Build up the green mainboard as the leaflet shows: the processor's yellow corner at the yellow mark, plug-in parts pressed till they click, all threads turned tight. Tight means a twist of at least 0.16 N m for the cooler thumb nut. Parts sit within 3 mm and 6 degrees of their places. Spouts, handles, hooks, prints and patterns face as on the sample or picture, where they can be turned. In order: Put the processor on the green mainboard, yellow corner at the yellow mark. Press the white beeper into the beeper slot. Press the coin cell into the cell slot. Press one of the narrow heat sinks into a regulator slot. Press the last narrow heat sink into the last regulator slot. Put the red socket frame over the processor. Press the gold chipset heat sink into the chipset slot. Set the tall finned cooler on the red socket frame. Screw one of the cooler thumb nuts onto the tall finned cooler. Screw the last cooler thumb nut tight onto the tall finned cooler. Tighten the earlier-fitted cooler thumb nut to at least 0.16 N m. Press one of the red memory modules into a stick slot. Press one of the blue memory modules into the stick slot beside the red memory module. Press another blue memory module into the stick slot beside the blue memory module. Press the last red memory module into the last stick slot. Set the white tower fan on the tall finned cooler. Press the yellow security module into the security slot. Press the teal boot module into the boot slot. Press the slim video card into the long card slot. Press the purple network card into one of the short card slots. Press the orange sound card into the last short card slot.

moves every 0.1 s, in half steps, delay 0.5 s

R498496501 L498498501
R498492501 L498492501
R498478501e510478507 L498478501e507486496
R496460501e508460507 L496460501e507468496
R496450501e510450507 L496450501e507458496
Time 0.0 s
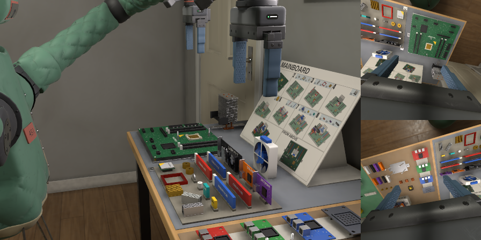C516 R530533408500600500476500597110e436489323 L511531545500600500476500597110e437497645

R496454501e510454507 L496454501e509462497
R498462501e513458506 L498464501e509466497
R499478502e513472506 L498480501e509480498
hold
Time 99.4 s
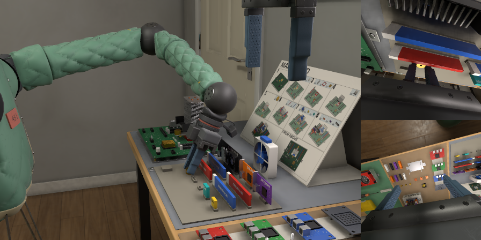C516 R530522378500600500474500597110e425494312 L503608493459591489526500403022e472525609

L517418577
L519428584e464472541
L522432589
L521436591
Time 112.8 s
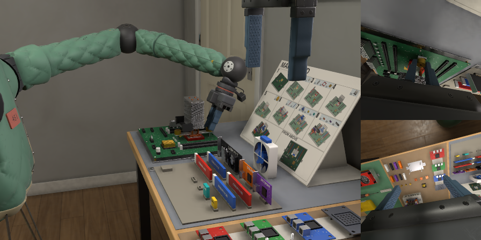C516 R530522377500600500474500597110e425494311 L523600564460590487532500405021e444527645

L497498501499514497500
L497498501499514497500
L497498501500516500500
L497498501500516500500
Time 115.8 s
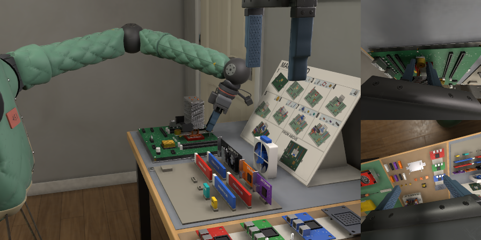C516 R530522378500600500474500597110e425494311 L522600564457590504490500400029e449526640

L477394493498486480500e465454516
L464402488499482477500e455456523
L448418486500480473500e447460529
L431444480501478471500e440470536
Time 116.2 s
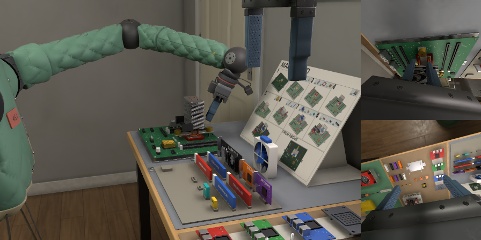C516 R530522378500600500474500597110e425494311 L522588564458590504490500400029e447521641

L421474479501478471500e440482537
L419502478503478472500e444492537
L421520479503478471500e452500531
L424530480505478472500e458500527
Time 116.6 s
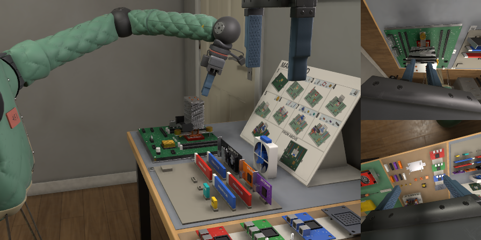C516 R530522378500600500474500597110e425494311 L517567562469595501499500400029e438510645

L424538482507478471500e464498520
L428542483507478471500
L443554488508478473500
L474572496508478473500
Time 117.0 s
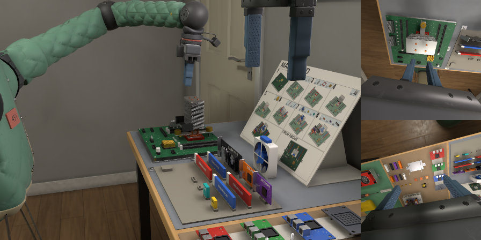C516 R530522378500600500474500597110e425494311 L502560557490600499515501401029e424504653

L508584507510478474500e532524491
L543584516512478475500e547524484
L558578521512480476500e553528479
L557572520510484480500e550532480
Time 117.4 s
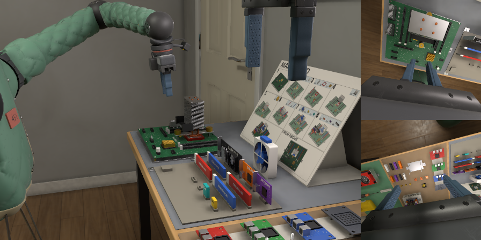C516 R530522377500600500474500597110e425494311 L487568553511599504531500405029e415503659

L539558515506490487500e538528485
L518546508
L503528503
L497512501501500498500
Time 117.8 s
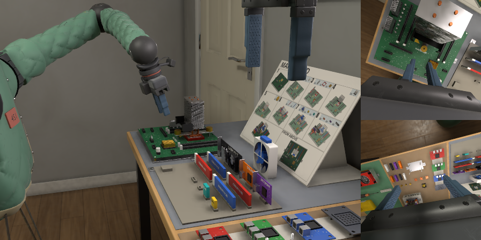C516 R530522378500600500474500597110e426494312 L488585554528595515546500411029e419507658

L497502501
hold
hold
L497496501500500500471
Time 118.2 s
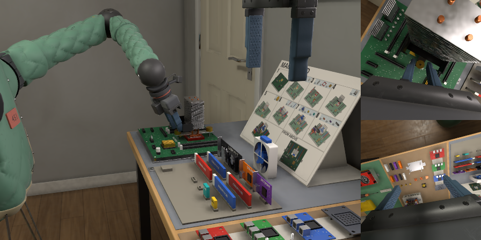C516 R530522378500600500474500597110e425494312 L497598557536591522553500415029e426513655

hold
hold
hold
L498496499500506500500
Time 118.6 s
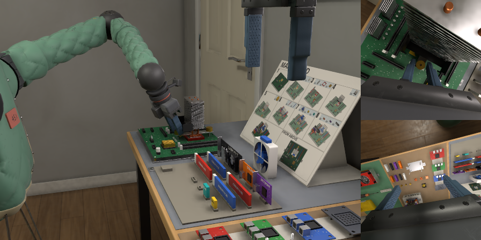C516 R530522378500600500474500597110e425494312 L497600557536590522553500415029e427514655

L498496499500520500500
L498496499500532500500
L500496500500538500500e478506516
L500496500500538500500
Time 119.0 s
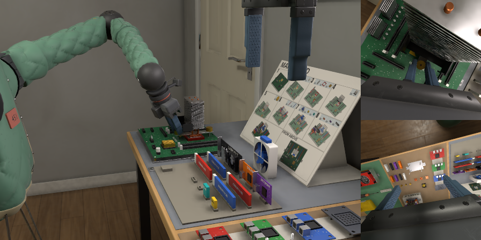C516 R530522378500600500474500597110e425494312 L497600557536590522553500415021e427514655

L498496499500536500500
L498496499501538498500e473506519
L498496499501538498500
L498496499500538500500
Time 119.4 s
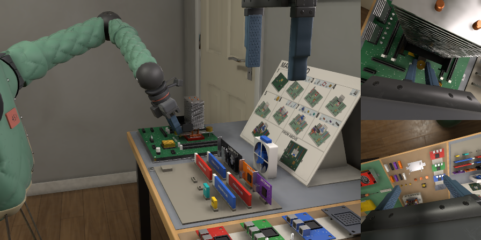C516 R530522378500600500474500597110e425494312 L497600557539591517539500408021e425515657

L498496499500538500500
L498496499498532499500
hold
hold
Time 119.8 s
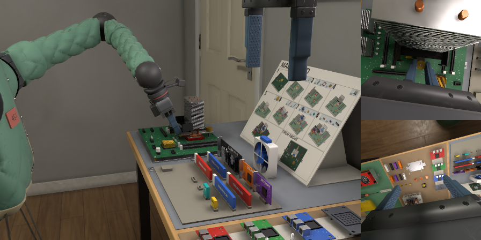C516 R530522378500600500474500597110e425494311 L497600557542591506513500401020e419516661

hold
hold
L497498501500500500500
hold
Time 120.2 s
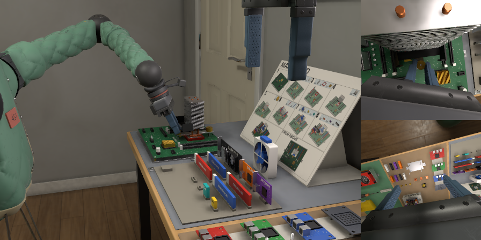C516 R530522378500600500474500597110e425494311 L497600557542591496490500400020e413518664

hold
hold
L497498501500500500510
L497498501500500500507
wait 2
L497498501500496500500
L499496502500484500500
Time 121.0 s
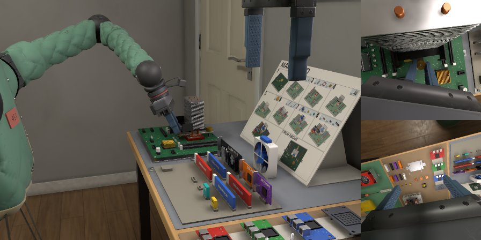C516 R530522377500600500474500597110e425494311 L497600557542591496490500401020e413518665

L500496500500474500500
L500496500500468500500
L497498501501466498500e534494479
L497498503501466498500
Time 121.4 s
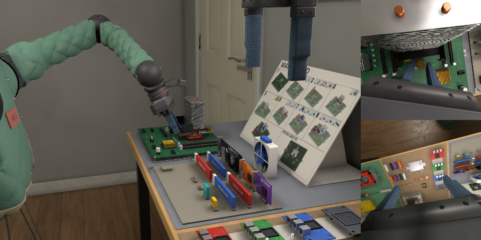C516 R530522378500600500474500597110e425494311 L497600557542591496490500400027e413518665

L497498503500466500500
L499498504500466500500
L497498501500466500500e534492477
L497498501500468500500
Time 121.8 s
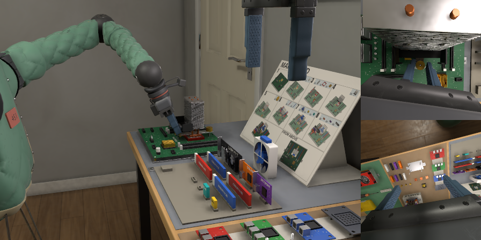C516 R530522377500600500474500597110e425494311 L497600557542591504509500400027e416517663

L496496501500468500500
L496498501500466500500
L497498503500470500500
L497498501500482500500
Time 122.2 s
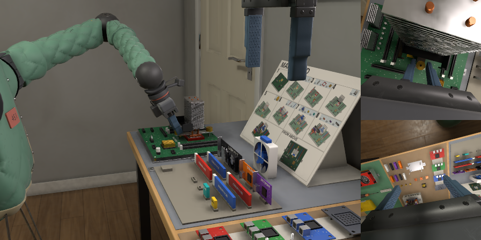C516 R530522378500600500474500597110e425494311 L497600557540591514533500406027e422516659

hold
hold
L497498501500500500473
hold
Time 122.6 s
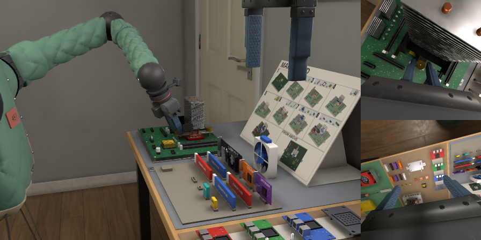C516 R530522377500600500474500597110e425494311 L497600557535591523555500416027e427515655

hold
hold
hold
L499496502498510499500e495498503
L499496502498524499500
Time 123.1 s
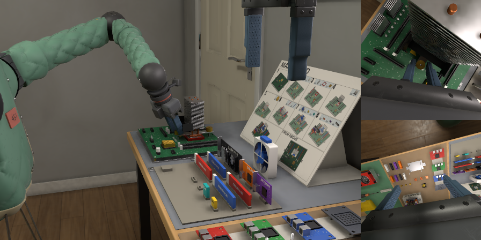C516 R530522378500600500474500597110e425494311 L497600557534591525559500419027e429515654

L499496502501534498500
L499496502501536498500
L500496500501536498500
L500496500500534500500e479504514
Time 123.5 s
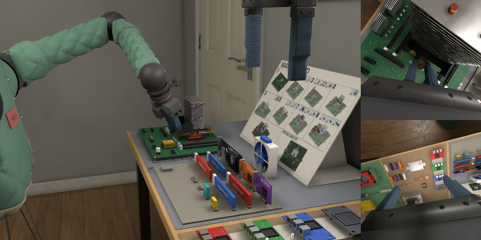C516 R530522378500600500474500597110e425494311 L496600557534591525559501419020e429515654

L500496500500534500500
L500496500501536498500
L500496500501536498500
L500496500501536498500e479504514
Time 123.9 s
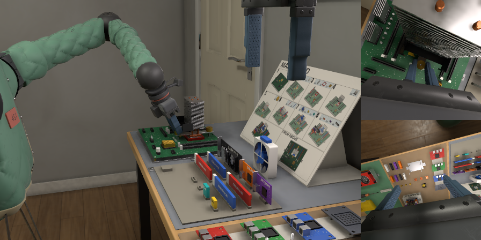C516 R530522378500600500474500597110e425494311 L497600557539591517539500408020e425516657

L500496500501530498500
L500496500500520500500
L500496500500514500500
L500496500501512498500
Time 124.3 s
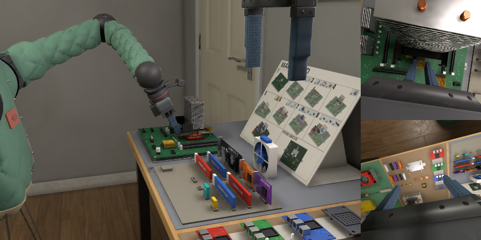C516 R530522378500600500474500597110e425494312 L497600557542591507516500401020e419517661

L500496500501514498500
L500496500501514498500
L500496500501510498500
hold
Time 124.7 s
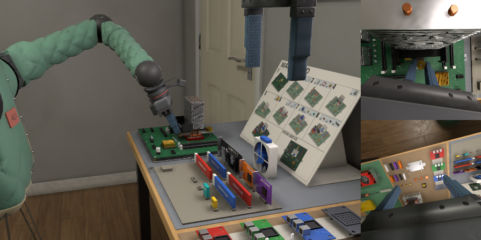C516 R530522378500600500474500597110e425494311 L497600557542591500499500400020e415518663

hold
L497498501500500500500
hold
hold
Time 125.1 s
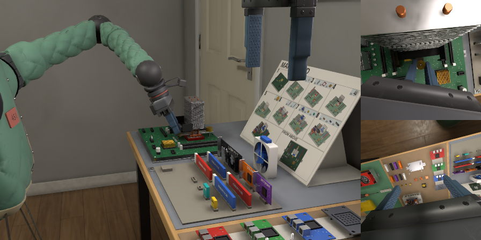C516 R530522378500600500474500597110e425494311 L497600557542591496491500400020e413518665

hold
L497498501500500500510
L497498501500500500507
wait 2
L497498501500498500500
L500496500501488498500
L500496500501476498500
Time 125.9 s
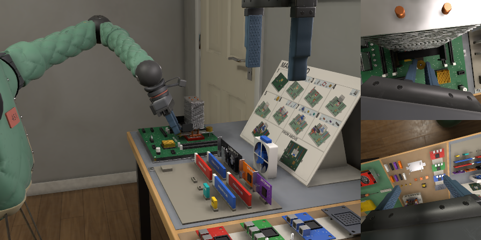C516 R530522378500600500474500597110e425494311 L497600557542591496490500400020e413518665

L500496500500468500500
L499498502500466500500e533496481
L499498504500468500500
L497498503500468500500
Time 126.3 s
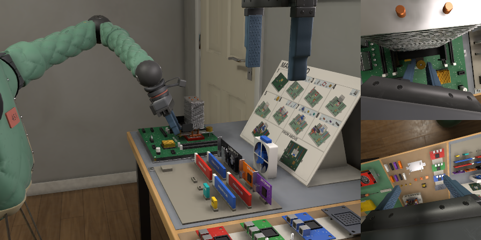C516 R530522378500600500474500597110e425494311 L497600557542591497492500400027e413518665

L497498503500466500500e531492481
L497498501500466500500
L498498499500466500500
L496498501500466500500
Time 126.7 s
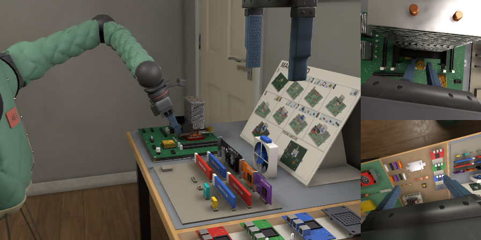C516 R530522377500600500474500597110e425494311 L497600557542591506514500401027e417518662

L496498501501468498500
L497498503501470498500e530498478
L497498501500480500500
L497496501
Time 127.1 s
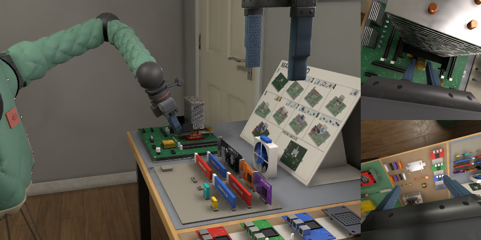C516 R530522378500600500474500597110e425494312 L497600557539591516538500407027e423516658

hold
hold
L497498501500500500473
hold
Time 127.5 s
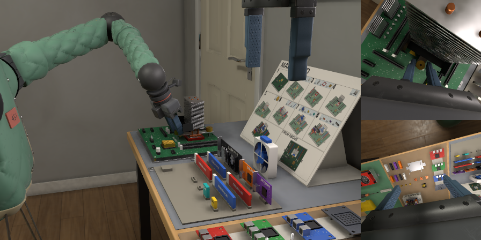C516 R530522378500600500474500597110e425494311 L497600557535590525557500418027e428516655

hold
hold
L498498499500504500500
L500498500500514500500
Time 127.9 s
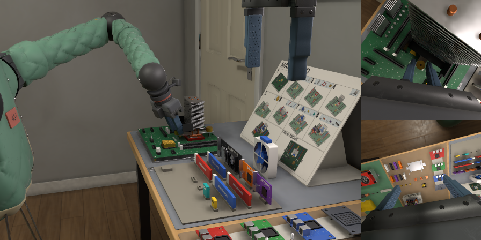C516 R530522378500600500474500597110e425494311 L497600557534591525559500419027e429515654

L500498500500526500500
L500498500500526500500
L498498499500518500500e491498508
L498498499500514500500
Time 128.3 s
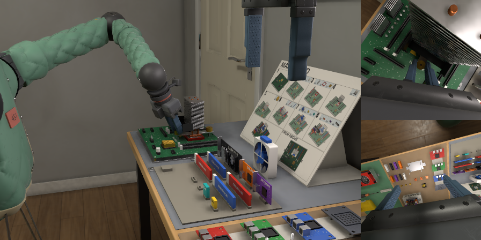C516 R530522378500600500474500597110e425494311 L497600557534591525559500419021e429515654

L498498499500514500500
L498498499500514500500
L498498499500512500500
L498498499500512500500
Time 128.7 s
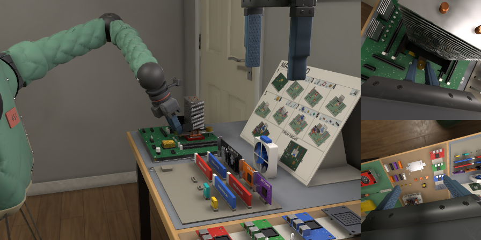C516 R530521378500600500474500597110e425494311 L497600557537591520547500412021e426516656

L500498500500514500500
L500498500500514500500
L500498500500514500500
L500498500500512500500
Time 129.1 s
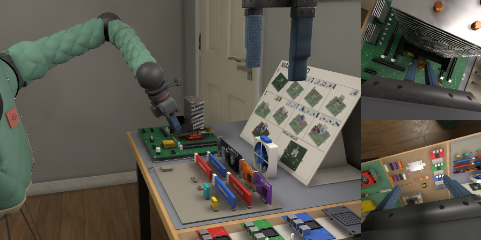C516 R530522378500600500474500597110e425494311 L497600557539591517540500408021e424516658

L498498499501512498500
L498498499501514498500
L498498499500514500500
L498498499500514500500
